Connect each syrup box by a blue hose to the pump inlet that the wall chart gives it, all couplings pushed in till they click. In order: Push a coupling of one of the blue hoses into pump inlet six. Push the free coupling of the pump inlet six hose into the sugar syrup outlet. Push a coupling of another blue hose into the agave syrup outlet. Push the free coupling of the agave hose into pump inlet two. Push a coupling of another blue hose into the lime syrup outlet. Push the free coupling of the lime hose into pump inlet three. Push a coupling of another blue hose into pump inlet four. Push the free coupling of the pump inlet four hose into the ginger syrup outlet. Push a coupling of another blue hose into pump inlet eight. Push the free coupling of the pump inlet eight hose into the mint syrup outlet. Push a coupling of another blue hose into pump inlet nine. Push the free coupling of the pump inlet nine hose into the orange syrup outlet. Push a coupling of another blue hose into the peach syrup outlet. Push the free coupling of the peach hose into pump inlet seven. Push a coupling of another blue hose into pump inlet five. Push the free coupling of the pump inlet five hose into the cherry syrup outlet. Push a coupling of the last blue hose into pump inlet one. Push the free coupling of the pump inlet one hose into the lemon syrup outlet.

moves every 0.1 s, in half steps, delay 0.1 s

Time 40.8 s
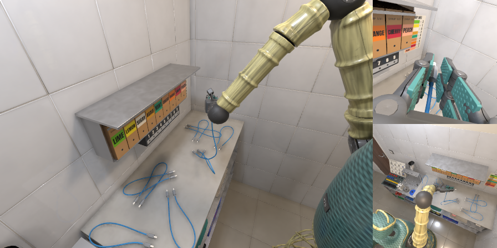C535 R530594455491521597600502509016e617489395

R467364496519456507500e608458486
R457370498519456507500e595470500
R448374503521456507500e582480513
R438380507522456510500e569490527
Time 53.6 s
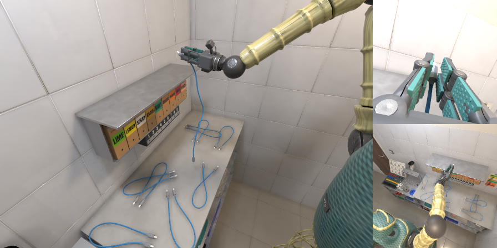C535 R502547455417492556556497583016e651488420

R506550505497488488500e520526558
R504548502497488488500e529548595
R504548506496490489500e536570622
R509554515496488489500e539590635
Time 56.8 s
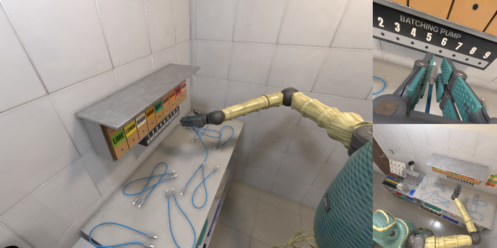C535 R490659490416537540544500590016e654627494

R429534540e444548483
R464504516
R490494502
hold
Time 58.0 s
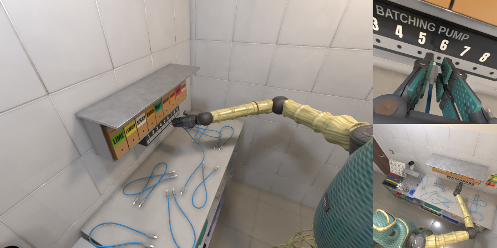C535 R480663496417538541545500589016e646633492

R493498510499500497500
R486498520498500495500
R485498517498500495500
R486498511
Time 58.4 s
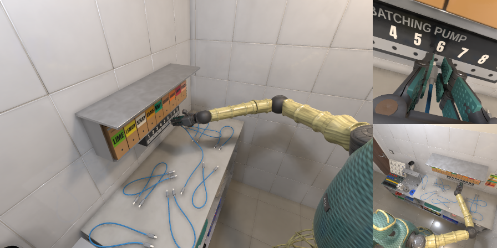C535 R478663499418540541545500590016e644631492

R486498507
R485498504
hold
hold
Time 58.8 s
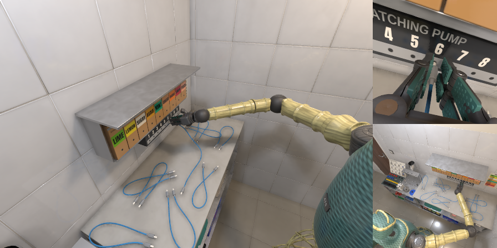C535 R476662500418541541544500590016e641630492

hold
hold
hold
R485504509498500499500
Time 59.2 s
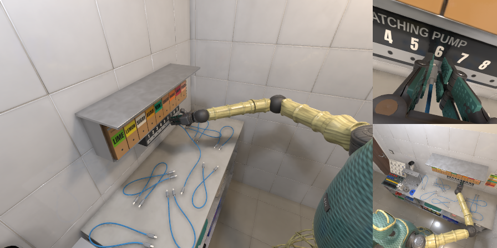C535 R476663501418540541544500590016e641630492

R471506515e475506493
R468506516e475506493
R468506516e475506493
R470506517e477506494
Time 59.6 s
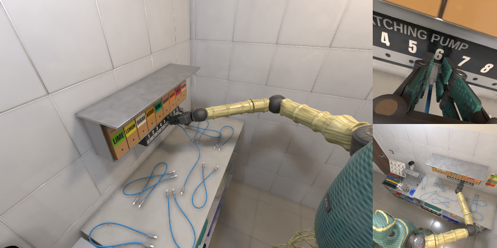C535 R473663502419542540544501590016e638630491

R472504518e477506494
R472504518e481510493
R471504515e485512493
R482504511e493510497
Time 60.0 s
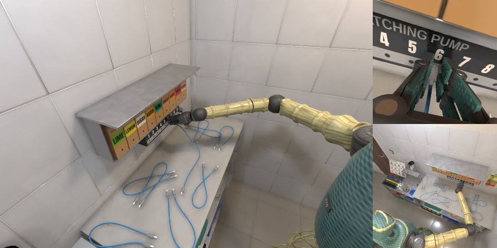C535 R473663502419543540544501590016e638630491

R492504507e503510499
R498504504e509510500
R502504501e504508500
Re503506499
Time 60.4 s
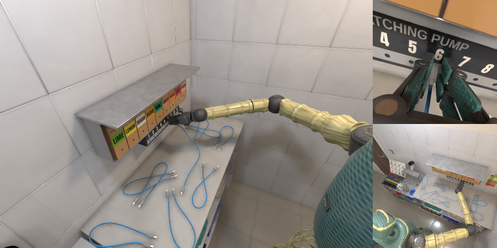C535 R473663502418541540544500590016e639630491

R498504499500500500500
R502504501
hold
R500500500500500500500
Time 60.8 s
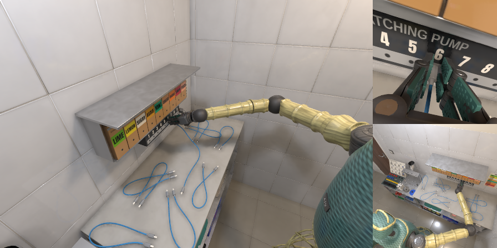C535 R473663502418541540544501590016e640631491

hold
hold
hold
R501498498
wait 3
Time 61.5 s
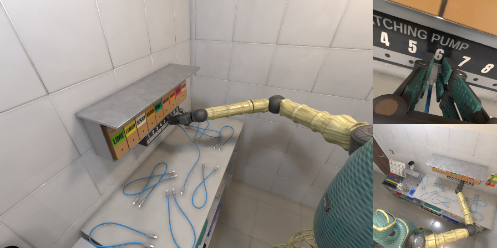C535 R473663502418541540544501590016e640631491

R501498498
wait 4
R501498498500500500526
hold
hold
hold
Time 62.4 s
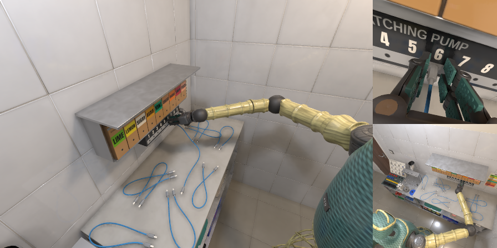C535 R473663502418541540544501590043e640631491

R504498495
R517496492501500498500
R531490486
R548482478
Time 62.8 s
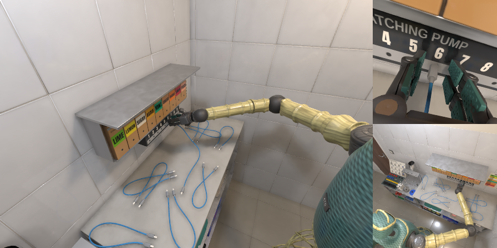C535 R476663501418541540544500590042e643629492

R551486460499490502500e552492511
R542500433501470503500e559496510
R528518411500454504500e556496508
R515532401500446509500
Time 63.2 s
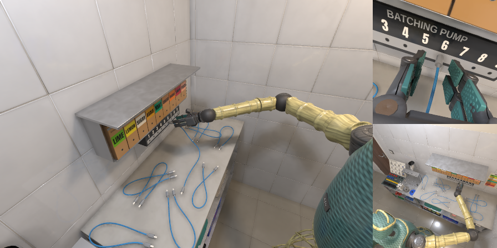C535 R485661490413540528531500595042e654628494

R507540400499444513500e523502502
R502538404499448513500e511504501
R503534418499454511500e493490501
R502530433502460510500
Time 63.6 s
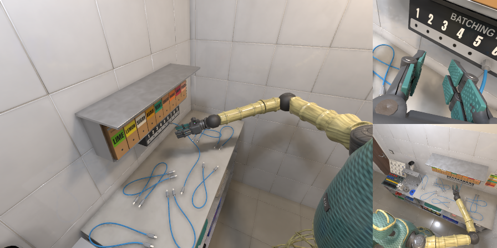C535 R487669469406532493493501600042e657628494

R502524444502466510500
R502524448500468509500
R502526448501468507500
R503530442504466506500e448444498
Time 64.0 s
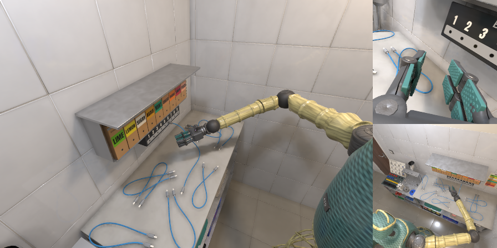C535 R487675458408526470469499595042e651620495

R504538429506458507500e431448492
R505548412506448505500e402440484
R509562403509442500500e376426472
R512566407510444492500
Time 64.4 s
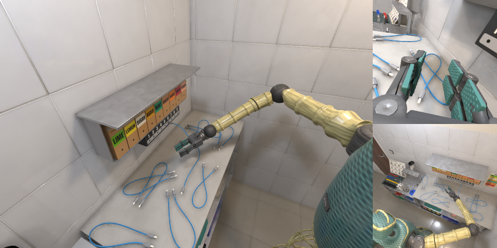C535 R488684441422524442439493579042e631608491

R516566417510446487500e360432446
R525572430510446483500e363450439
R522564446508448482500e379472438
R518556460507456485500e396486439
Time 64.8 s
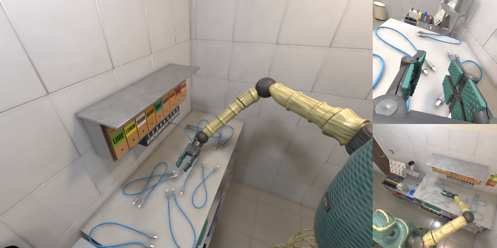C535 R493699425453534419413496549042e605598480

R511540472504466491500e415492446
R505526480502476496500e441500460
R500514485500486500500e462504474
R502510492500494500500
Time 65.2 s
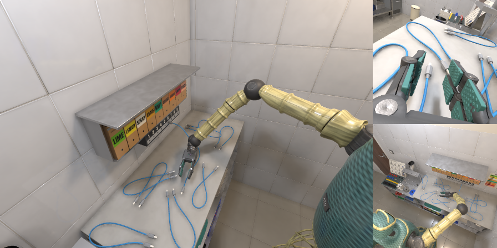C535 R495707420474538411404500528042e591598471

hold
hold
hold
hold
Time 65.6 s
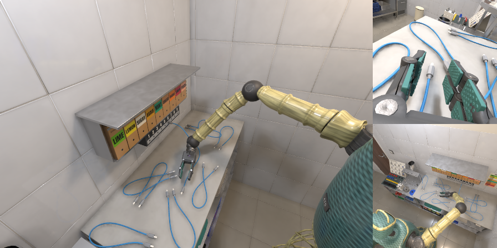C535 R495707419476538411404500526042e591598471

hold
R498502499
hold
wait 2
R497512488500500500487e485502489
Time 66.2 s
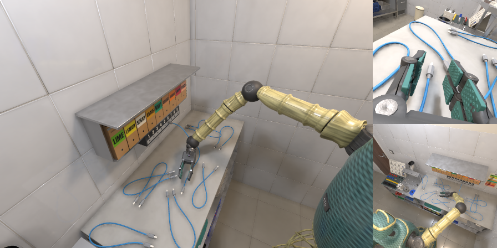C535 R494708419476538411404500526042e590598471

R495524473e470498475
R493532464501502498500e463500470
R491532463e463506470
R495528472500502500500e471508476
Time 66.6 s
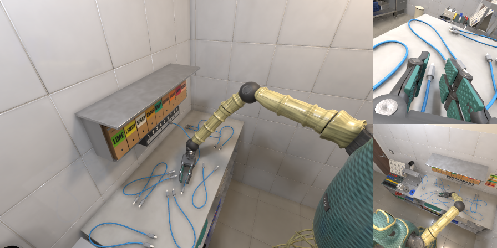C535 R493713414475538411404500527029e583599465

R497520483e487512490
R497510492e496512498
Re500502500
hold
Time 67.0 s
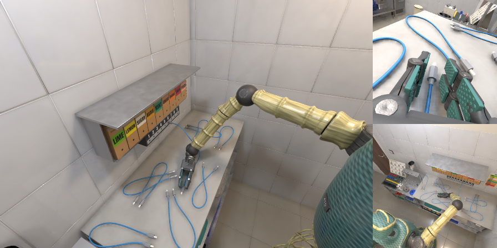C535 R492717410474538411404500528029e581601463

hold
R501500498
R499502497
R498506495
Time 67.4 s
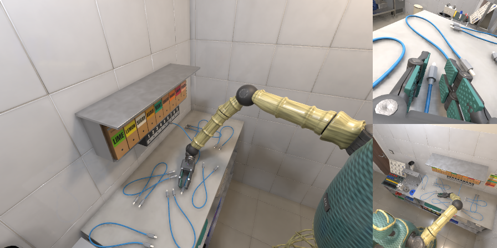C535 R492717410474538411404500528029e581601463

R499508493
R499508493
R500500500
hold
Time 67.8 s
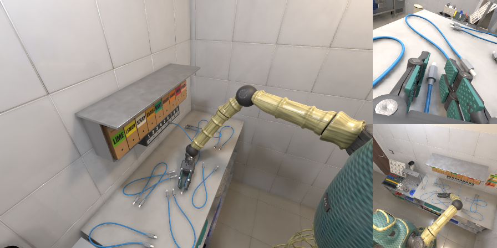C535 R492717410474538411404500528029e581601463

hold
R501500498
hold
hold
R501500498500500500471
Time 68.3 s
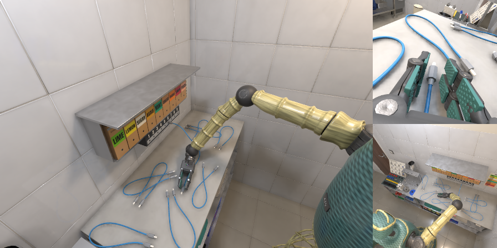C535 R492717410474538411404500528029e581601463

hold
hold
hold
R500494500
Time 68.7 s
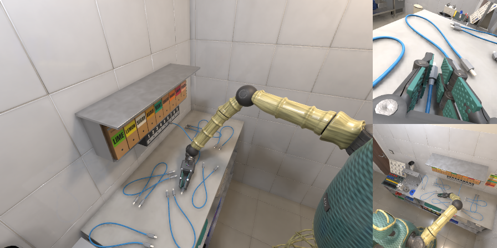C535 R492717410474538411404500528016e581601463

R497476501504504495500
R489450504509514489500e513436506
R476418509517526482500e519394502
R467398514522536475500e516360485
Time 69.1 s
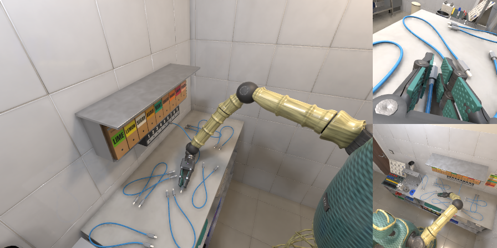C535 R490710411470543415406504535016e583588464

R459388517526546472500e516344470
R454386519525556474500e518342456
R454390523523564478500
R459396523522566481500
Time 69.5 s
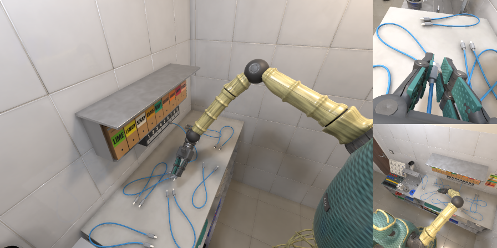C535 R481686415453564439428512568016e587555455

R460400521522568486500
R460400521520568489500
R463402518520566494500
R467408515518560499500
